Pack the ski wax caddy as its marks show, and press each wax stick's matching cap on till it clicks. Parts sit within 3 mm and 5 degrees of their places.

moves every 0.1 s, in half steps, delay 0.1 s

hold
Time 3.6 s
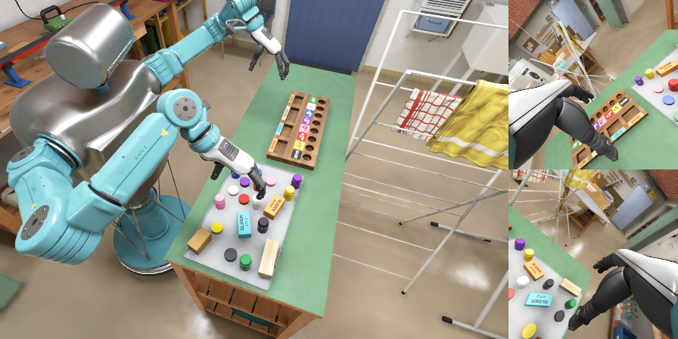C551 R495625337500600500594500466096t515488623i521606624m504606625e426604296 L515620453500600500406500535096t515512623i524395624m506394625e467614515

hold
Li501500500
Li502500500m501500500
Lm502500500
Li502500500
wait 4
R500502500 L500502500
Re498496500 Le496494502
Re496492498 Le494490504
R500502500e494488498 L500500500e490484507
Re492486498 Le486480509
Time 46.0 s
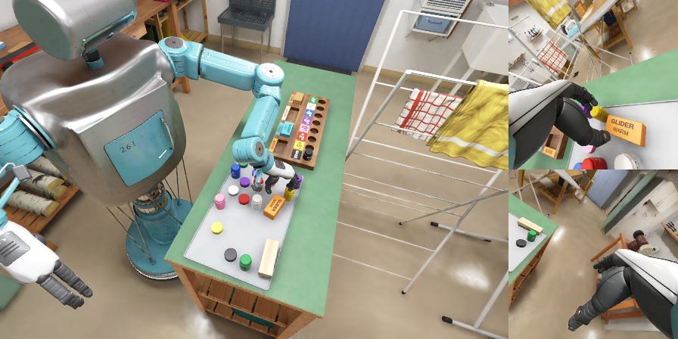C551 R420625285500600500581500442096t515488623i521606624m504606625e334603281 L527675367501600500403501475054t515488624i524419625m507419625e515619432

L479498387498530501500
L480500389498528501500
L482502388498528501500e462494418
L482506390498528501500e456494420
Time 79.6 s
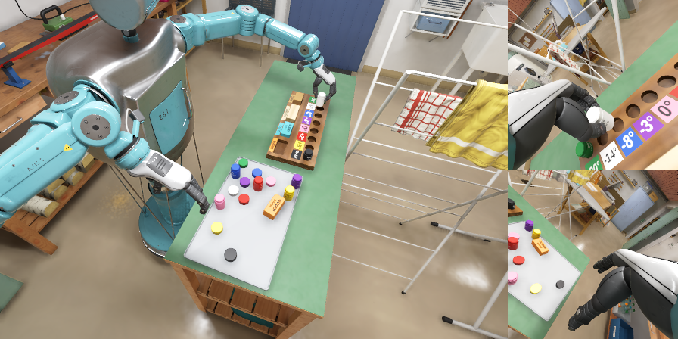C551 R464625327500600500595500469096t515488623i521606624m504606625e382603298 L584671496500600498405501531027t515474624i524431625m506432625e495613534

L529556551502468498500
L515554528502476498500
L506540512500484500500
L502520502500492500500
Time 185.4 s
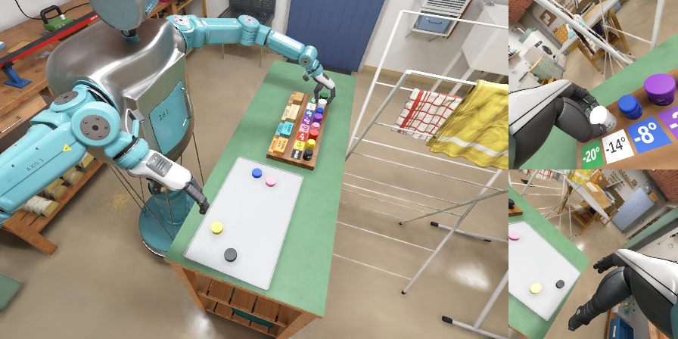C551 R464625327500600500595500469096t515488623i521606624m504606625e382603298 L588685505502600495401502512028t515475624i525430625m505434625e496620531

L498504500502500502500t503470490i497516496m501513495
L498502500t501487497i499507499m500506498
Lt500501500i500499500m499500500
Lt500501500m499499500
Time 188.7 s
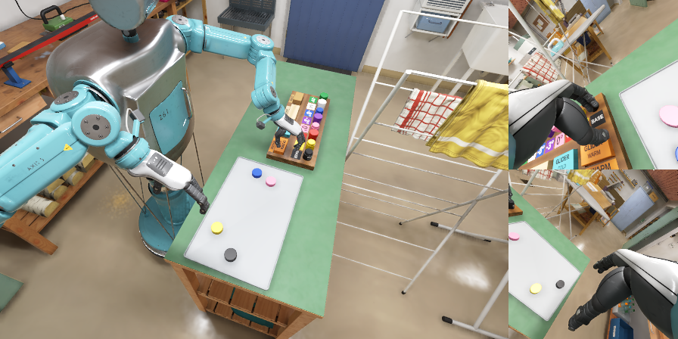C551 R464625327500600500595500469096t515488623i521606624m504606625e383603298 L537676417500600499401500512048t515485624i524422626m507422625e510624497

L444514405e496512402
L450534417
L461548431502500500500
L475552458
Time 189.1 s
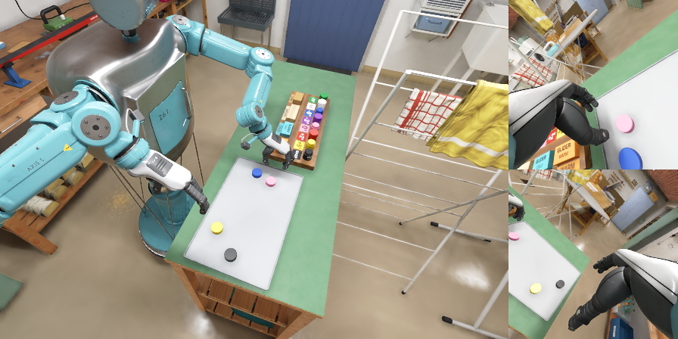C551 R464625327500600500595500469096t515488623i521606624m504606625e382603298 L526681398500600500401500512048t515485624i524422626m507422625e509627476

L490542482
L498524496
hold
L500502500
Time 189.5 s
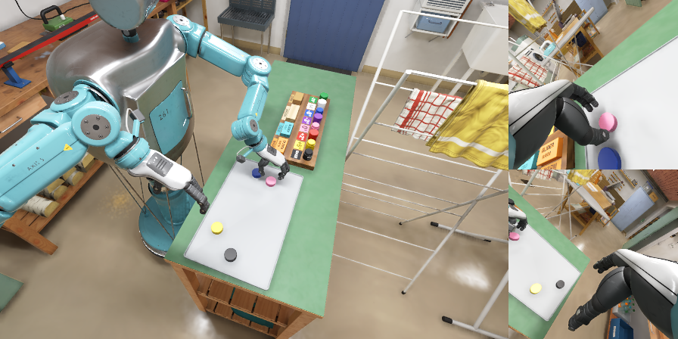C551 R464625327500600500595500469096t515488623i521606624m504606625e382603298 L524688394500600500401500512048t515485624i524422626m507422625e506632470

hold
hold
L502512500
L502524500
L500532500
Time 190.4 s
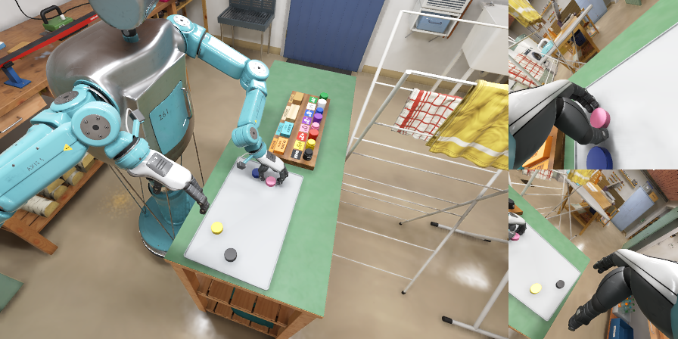C551 R464625327500600500595500469096t515488623i521606624m504606625e382603298 L524696394500600500401500512042t515482624i524425626m507425625e505636469

L500504500t500496500i500506500m500504500
Li500505500m500504500
Lt500496500i500506500m500504500
Lt500501500i500500499m500504500
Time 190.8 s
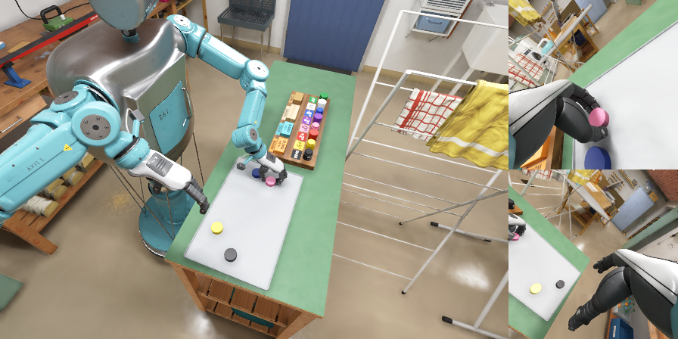C551 R464625327500600500595500469096t515488623i521606624m504606625e382603298 L524697394500600500401500512035t515479624i524430626m506429625e505636469

Lm500504500
Lt500499500i500502499m500499500
Lt502484497i499509499m500505498
Lt503470492i498515497m499510496
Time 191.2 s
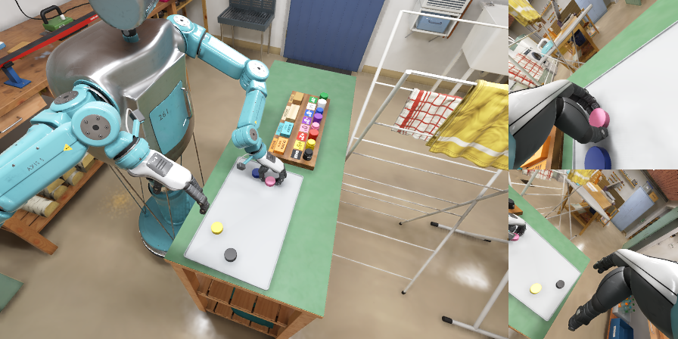C551 R464625327500600500595500469096t515488623i521606624m504606625e382603298 L524697394500600500401500512035t515481624i524431625m507431625e505636469

L500490500t503466489i498518495m499514494
L502474500
L504450506t504467489i497520494m500515495
L510424514t504467488m500515494
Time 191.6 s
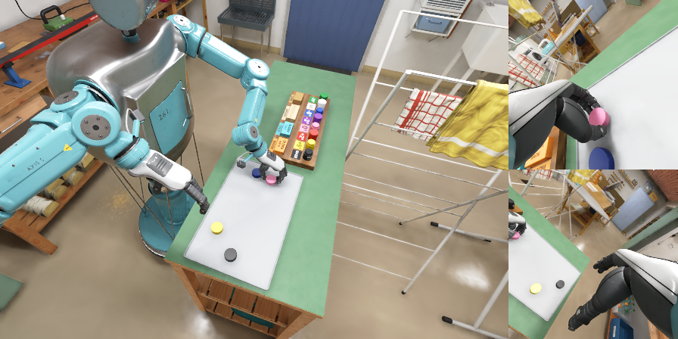C551 R464625327500600500595500469096t515488623i521606624m504606625e382603298 L524693394500600500401500512030t514477624i525431625m506432624e505635470

L523416530500502500500t505466488e523452536
L539424551500504500500t505465487i497520494m499515494
L553448573500506500500t505464486i497521493m499516494
L562476585500508500500
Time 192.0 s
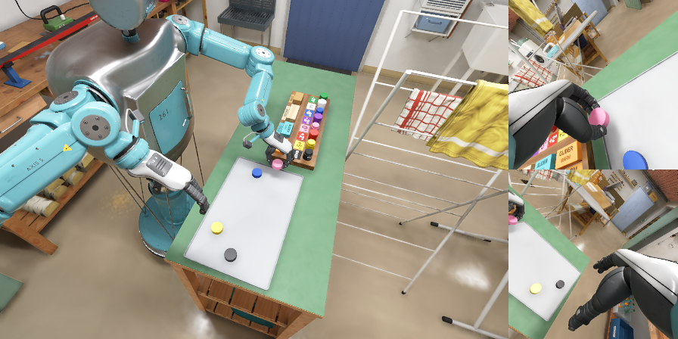C551 R464625327500600500595500469096t515488623i521606624m504606625e382603298 L530677402500600500401500514030t514477624i524432626m506433625e509626477

L566494591500510500500e502482598
L568500591500508502500
L568500591500508502500
L570500593500506500500
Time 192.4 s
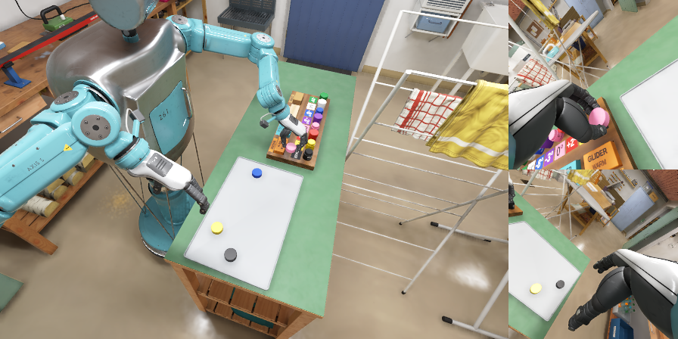C551 R464625327500600500595500469096t515488623i521606624m504606625e382603298 L546675424499600500402499521030t514477624i524431626m506432625e509622502

L570500593500506498500e481486574
L568502593500506500500e481484564
L568502591500506500500e479486558
L568502591500504500500
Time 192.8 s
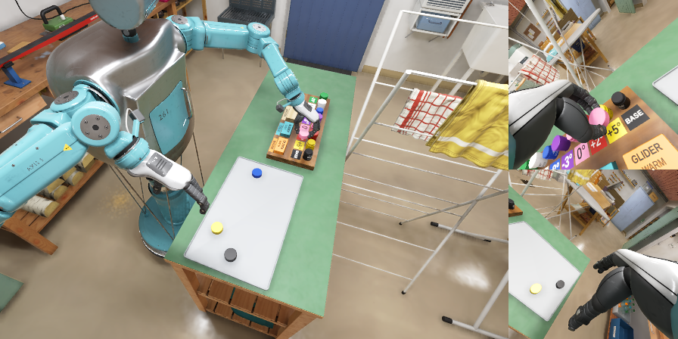C551 R464625327500600500595500469096t515488623i521606624m504606625e382603298 L558675441499600500403500525030t514477624i524431626m506432625e506620513

L566504589500504500500
L562512585500506500500
L551518569500506498500
L533524545500506498500
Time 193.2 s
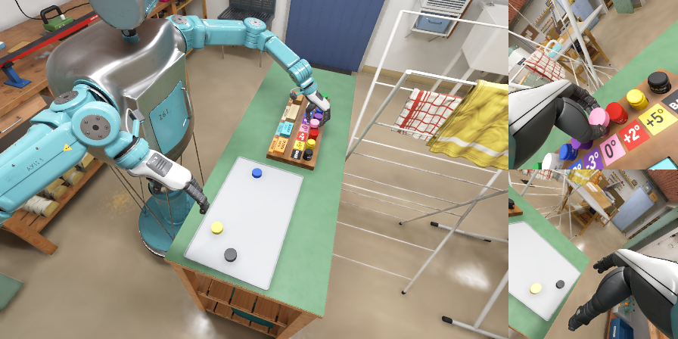C551 R464625327500600500595500469096t515488623i521606624m504606625e382603298 L572677459499600500404500529030t514477624i524431626m506432625e503619521

L516520524
L506510508
hold
hold
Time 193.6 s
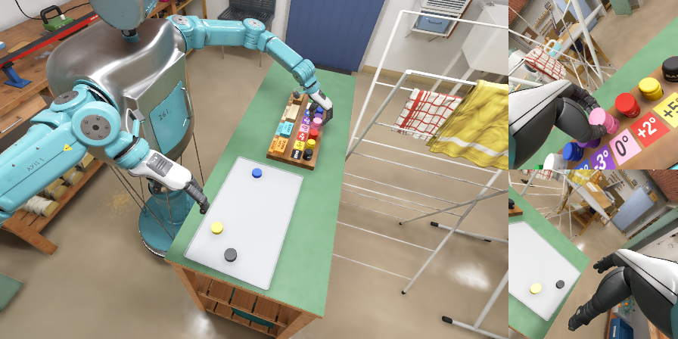C551 R464625327500600500595500469096t515488623i521606624m504606625e382603298 L575680463500600500405500531030t514477624i524431626m506432625e502620523

hold
hold
hold
L500500498
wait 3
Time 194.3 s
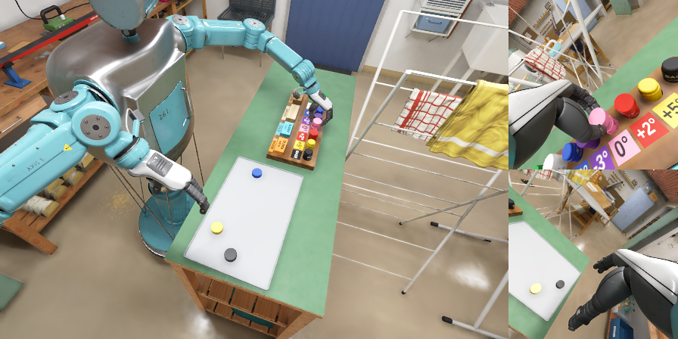C551 R464625327500600500595500469096t515488623i521606624m504606625e382603298 L575680463500600500405500531030t514477624i524431626m506432625e502620523

L498502502
L498502504498502502500
L500504504
L500508502
L500510500
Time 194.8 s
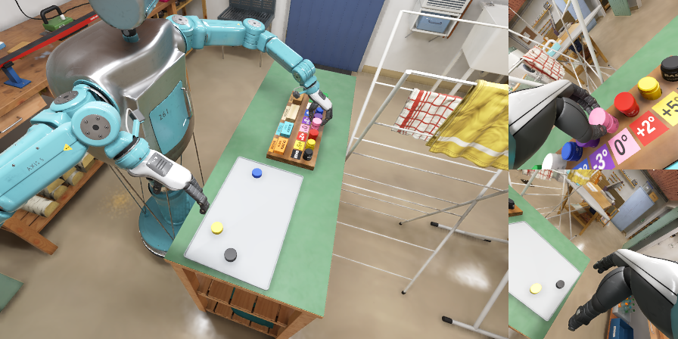C551 R464625327500600500595500469096t515488623i521606624m504606625e382603298 L575681464499600499405500532030t514477624i524431626m506432625e501620523

L500512500
L500510500
L500510500i497522492
L500510500
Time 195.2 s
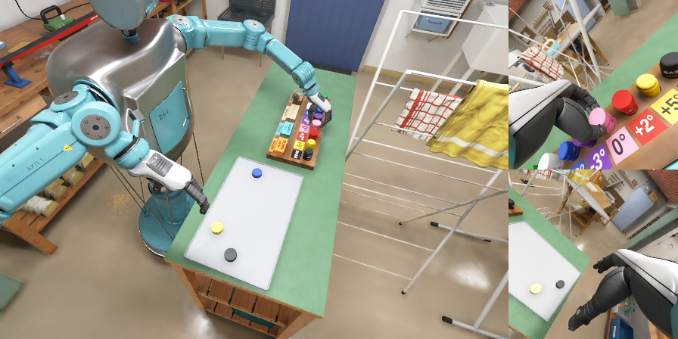C551 R464625327500600500595500469096t515488623i521606624m504606625e382603298 L575683464499600499405500532030t514477624i524431626m506432625e501621523

L500510500
L500510500
L500512500
L500516500
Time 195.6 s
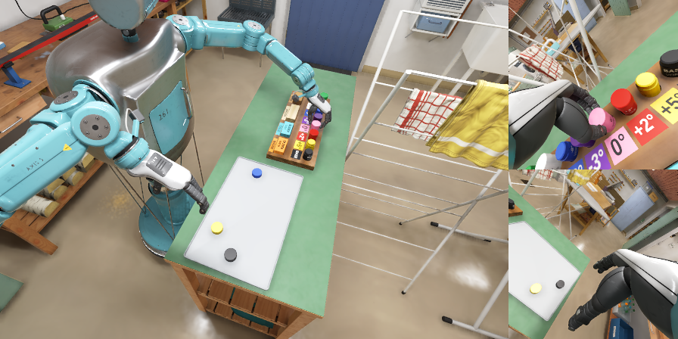C551 R464625327500600500595500469096t515488623i521606624m504606625e382603298 L575684464500600499405500532030t514477624i523432625m506433625e501622522

L498520502
L498524502
L498528502
L502502500500500500500m499514495
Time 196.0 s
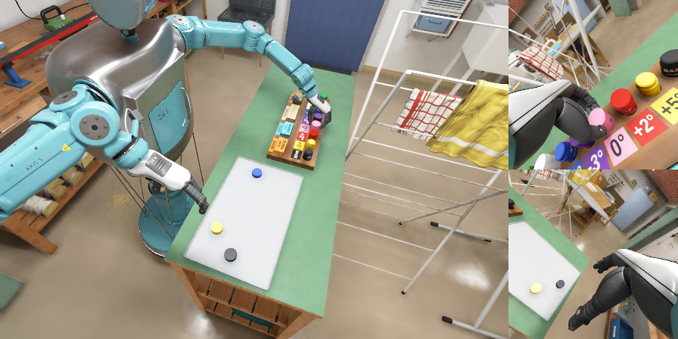C551 R463625327500600500595500469096t515488623i521606624m504606625e382603298 L575685463500600498405501532030t514478624i523433625m506434624e501622522

L500500502t505462486i498519494m499515494
hold
hold
hold
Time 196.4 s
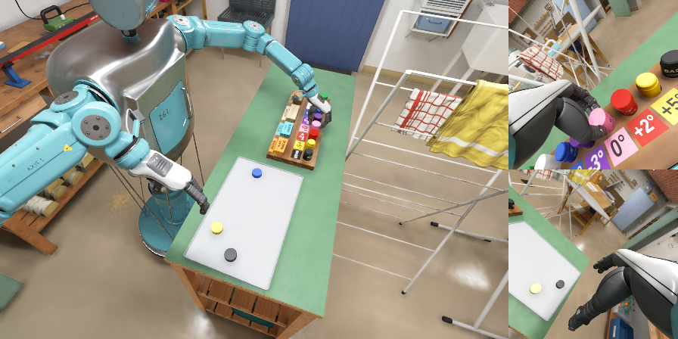C551 R464625327500600500595500469096t515488623i521606624m504606625e382603298 L575685463500600498405501532030t514478624i524433625m505434625e501622523

hold
L498502502502500502500t504468490i498517495m500513495
Lt501486497i499507498m500506498
Lt500501500i499500500m500499500
Lt500501500i500499500
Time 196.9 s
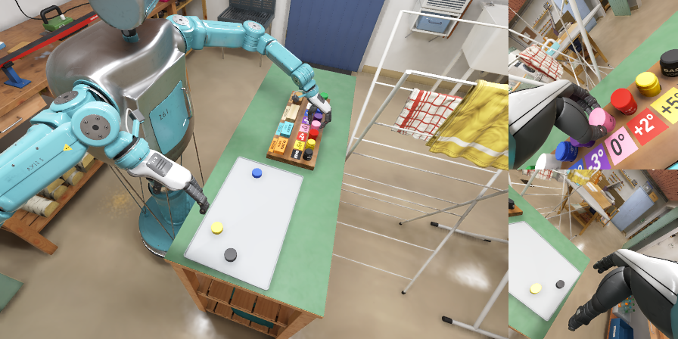C551 R464625327500600500595500469096t515488623i521606624m504606625e382603298 L575685464500600499405500532031t514479624i524432625m505433625e501622522

Lt500501500i500498500m500499500
Lt500501500i500498500m500498500
L500500500t500504500i500496500m500496500
L500500500t501505500i500493500m500492500
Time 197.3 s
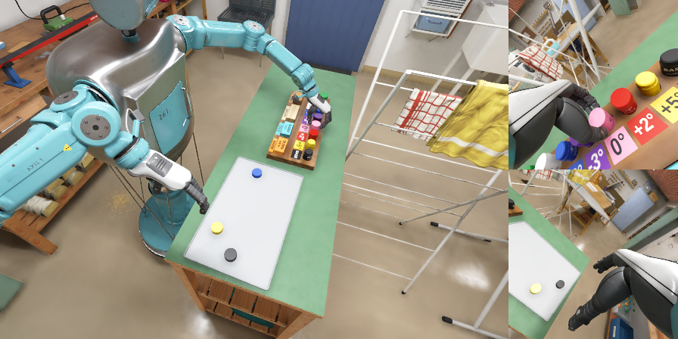C551 R464625327500600500595500469096t515488623i521606624m504606625e382603298 L575685464499600499405500532036t514481624i524429625m505431625e501622523

Lt501503500m501493500
Lt501500500i500497500m501496500
hold
L500498498t500501500i500498500m500498500
L496484496
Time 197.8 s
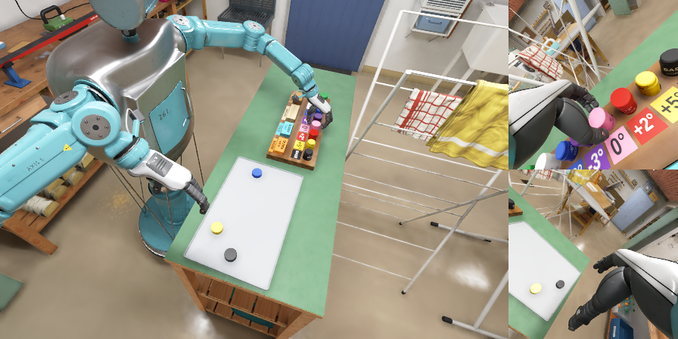C551 R464625327500600500595500469096t515488623i521606624m504606625e382603298 L575685464499600499405500531045t515484624i524423625m506424625e501622523

L488470490
L469462473500502500500
L447462449500506500500
L431470435500506500500
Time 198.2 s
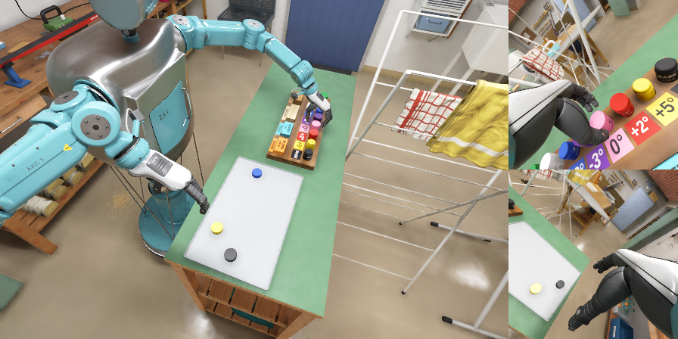C551 R464625327500600500595500469096t515488623i521606624m504606625e382603298 L572680461499600499405500532048t515485624i524421625m506422625e501621524

L423482427500506500500
L421494425500506500500e510500482
L419498424500506502500
L419500424500506502500
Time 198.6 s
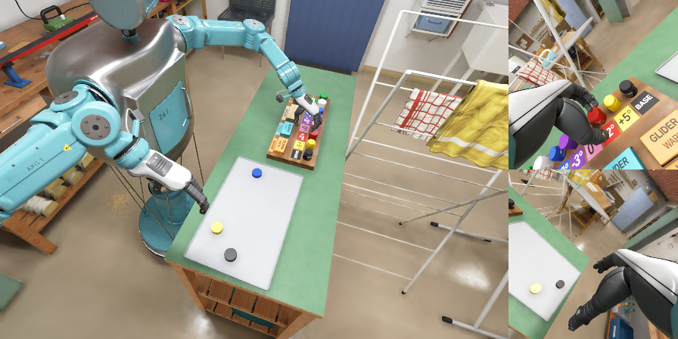C551 R464625327500600500595500469096t515488623i521606624m504606625e382603298 L556675446500600499407500536048t515485624i524421625m506422625e502620522

L417502424502508500500
L419502424502508500500
L419500424500508500500e519510444
L419500424500506500500e521506438
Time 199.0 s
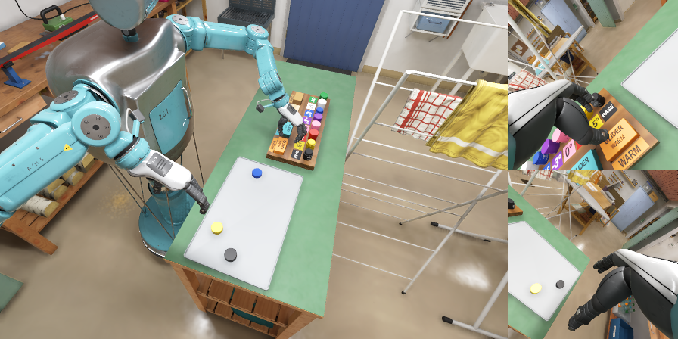C551 R464625327500600500595500469096t515488623i521606624m504606625e382602298 L537675428500600500409500541048t515485624i524421625m506422625e506624510

L419500424500506500500
L419504426500506502500
L423512427500506502500
L435534437500506500500
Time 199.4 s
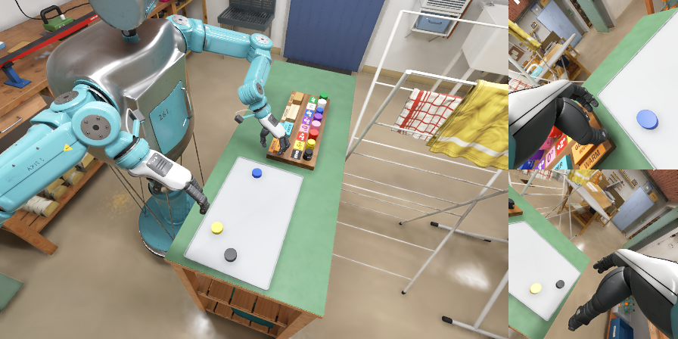C551 R464625327500600500595500469096t515488623i521606624m504606625e382603298 L520676412500600500411500545048t515485624i524421625m506422625e509627495

L449554453500506500500
L470554475500506500500
L488542490e494516488
L498524498
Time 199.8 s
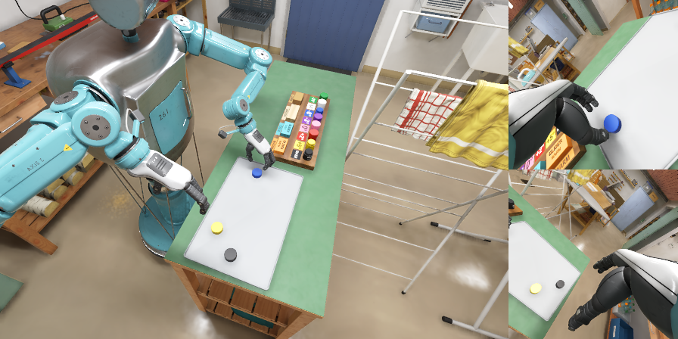C551 R464625327500600500595500469096t515488623i521606624m504606625e382603298 L511685404500600500413500548048t515485624i524421625m506422625e508633488

hold
hold
L500500500
hold
L500506498
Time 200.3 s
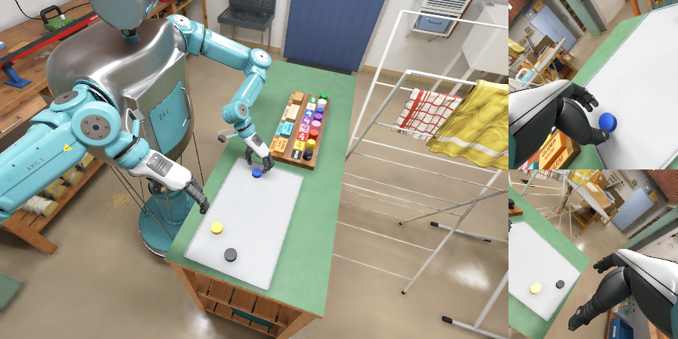C551 R464625327500600500595500469096t515488623i521606624m504606625e382603298 L510688404500600500413500549048t515485624i524421625m506422625e507634487

L502518498
L502528498
L502534500
L500532500t501495500i499505500m500505500
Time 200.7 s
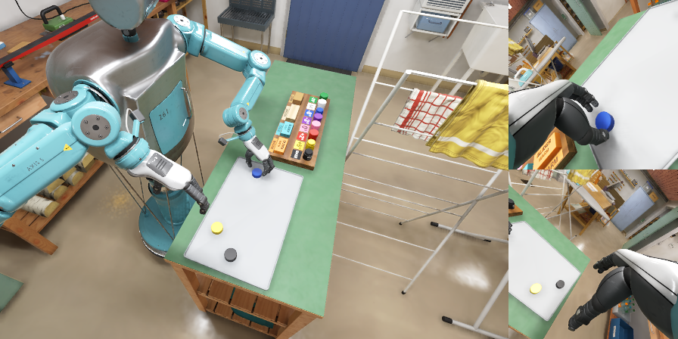C551 R464625327500600500595500469096t515488623i521606624m504606625e382603298 L511693403500600500413500549048t515485624i524421625m506422625e506637487

L500524500
L500516500t500495500i500505500
Lt500496500i500505500m500504500
Lt500496500i500505500m500504500
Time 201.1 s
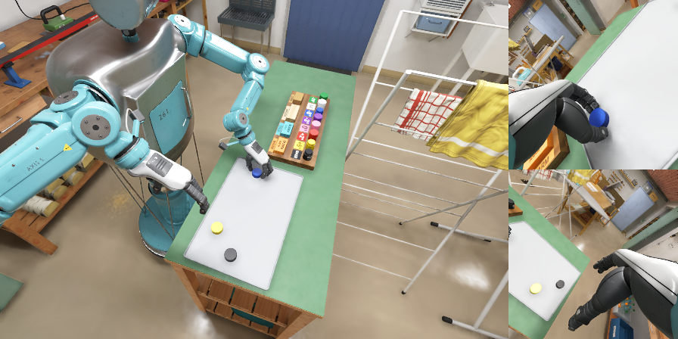C551 R464625327500600500595500469096t515488623i521606624m504606625e382603298 L511697403500600500413500549039t515480624i524427625m506426625e505638487

Li500505500m500504500
Lt500501500i500501500m500504500
Lt500493499i500504499m500502499
Lt502478495i499510497m500508497
Lt503465488i498516495m500514494
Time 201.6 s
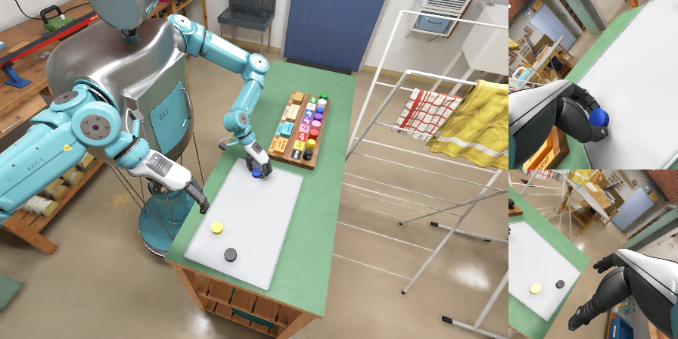C551 R464625327500600500595500469096t515488623i521606624m504606625e382603298 L511696403500600500413500549034t515479624i524430625m506430625e505639487

Lt504463486i498518494m499516494
Lt504464486i497520494m499517493
hold
L500500502
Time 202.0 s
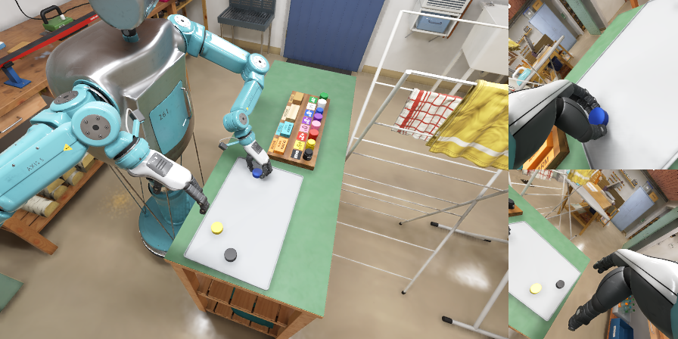C551 R464625327500600500595500469096t515488623i521606624m504606625e382603298 L511696403500600500413500549030t515476624i524431625m506430625e505639487

Lm500517494
Lt503471490i498517495m500514495
Lt502475492i498515496m500512496
hold
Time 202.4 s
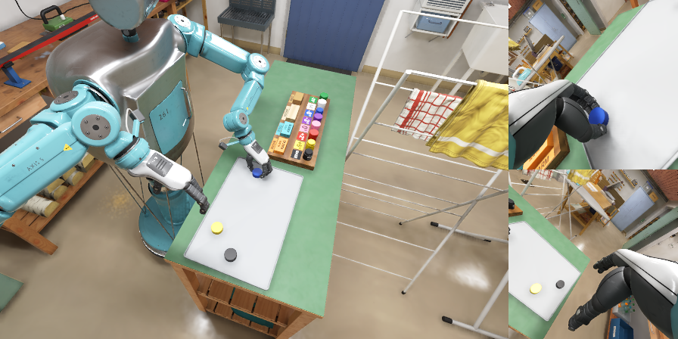C551 R464625327500600500595500469096t515488623i521606624m504606625e382603298 L511696404500600500413500549030t515476624i524430625m506431625e505639487

hold
L502482500
L504462502
L510434512e516462512
L518418526e518448526
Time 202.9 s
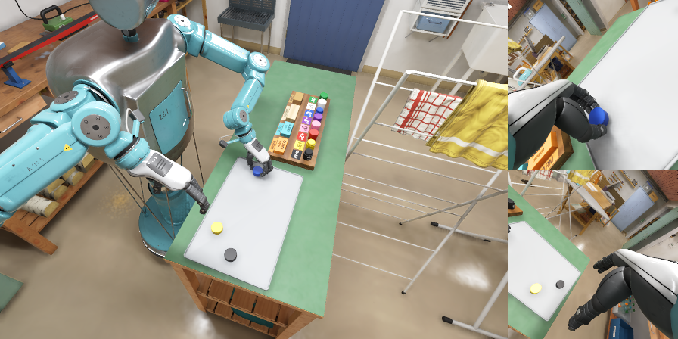C551 R464625327500600500595500469096t515488623i521606624m504606625e382603298 L511691404500600500413500549031t515476624i523430625m506431625e507635489

L539420545t503473492i499516496m500513496
L553438565
L566464579t502475492i498515496m500512496
L572484585t502474492
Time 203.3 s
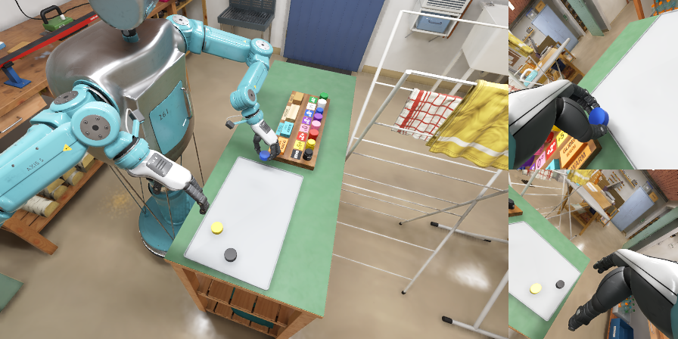C551 R464625327500600500595500469096t515488623i521606624m504606625e382603298 L518677413500600500413500549031t515477624i524431625m506431625e509627498

L576496587t503472491i498515496e478474588
L574498589t503469489i498517495m500514495e474474583
L574500589t504465487i498519494m500516494e471478575
L574500589t504464486i497520494m500517493e469484567
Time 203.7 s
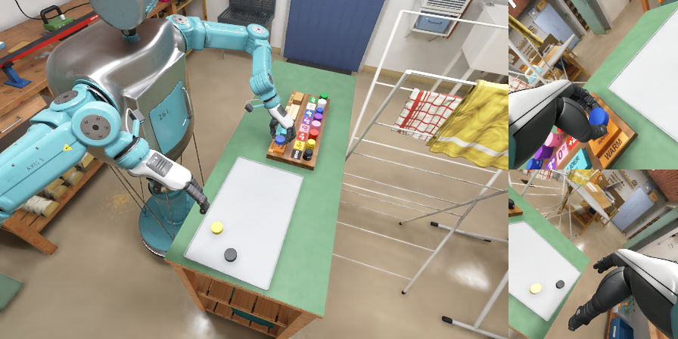C551 R464625327500600500595500469096t515488623i521606624m504606625e382602298 L534675431500600500413500549031t515477624i524431625m506431625e504621516

L576500589e471484557
L574500589e473484547
L574500589498500500500e477486536
L574500589
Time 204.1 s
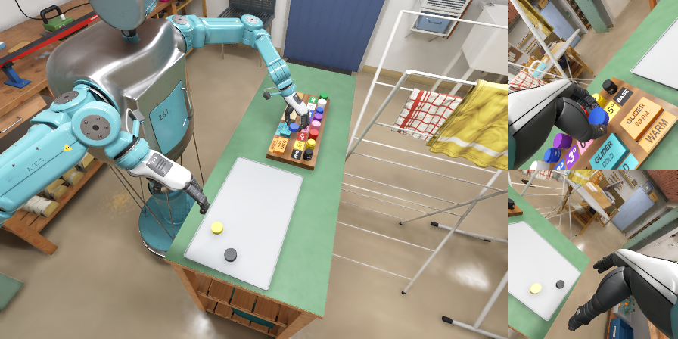C551 R464625327500600500595500469096t515488623i521606624m504606625e382603298 L549675450500600500413500549030t515476624i524431625m507431625e498618528

L574502589
L574502587
L574502587
L574502589
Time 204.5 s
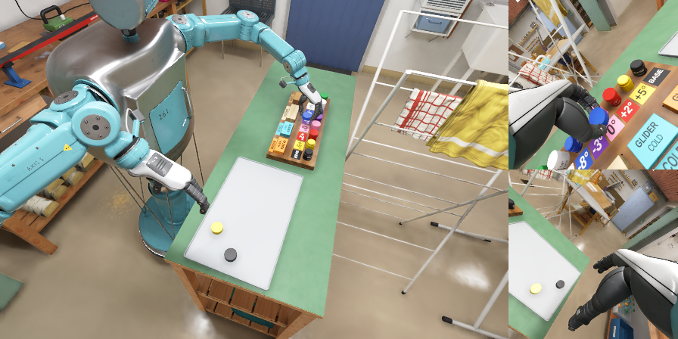C551 R464625327500600500595500469096t515488623i521606624m504606625e382603298 L567675470499600498413500549030t515476624i524431625m507431625e495616534

L572508585
L563516575
L545522553
L527524533
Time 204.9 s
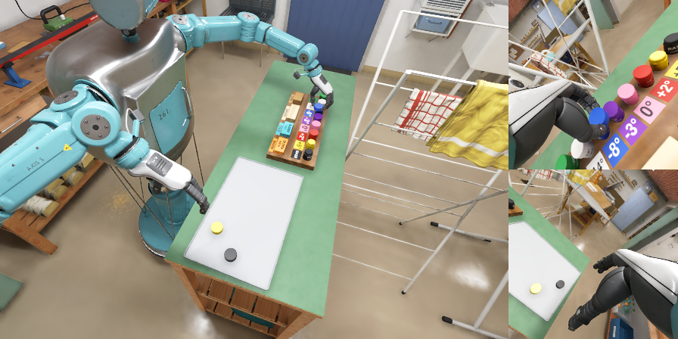C551 R464625327500600500595500469096t515488623i521606624m504606625e382603298 L581677487499600498413500549030t515476624i524431625m507431625e497619530

L512516516
Lt504467488i498519494m499515494
Lt503474492i498515496m499512496
hold
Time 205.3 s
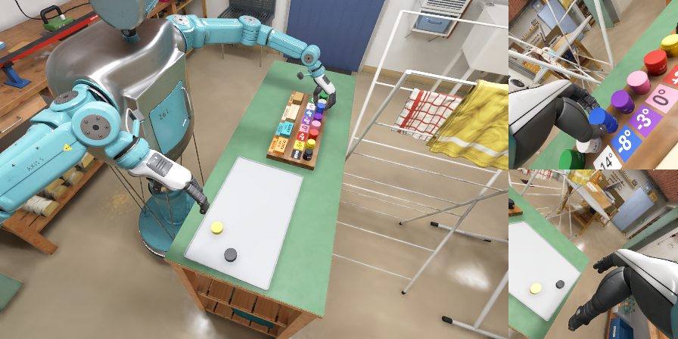C551 R464625327500600500595500469096t515488623i521606624m504606625e382603298 L584680490500600498413500549030t515476624i524431625m507431625e497620529

hold
hold
L500502498
L500506498
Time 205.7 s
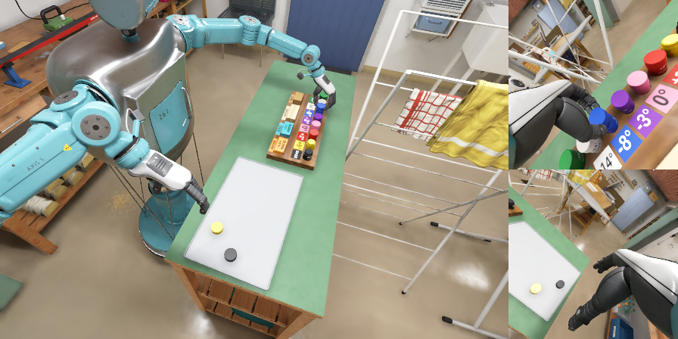C551 R464625327500600500595500469096t515488623i521606624m504606625e382603298 L583680490500600499413500549031t516477624i524431626m506431625e497620529

L500510500
L500512500
L500512500e502498498
L500512500
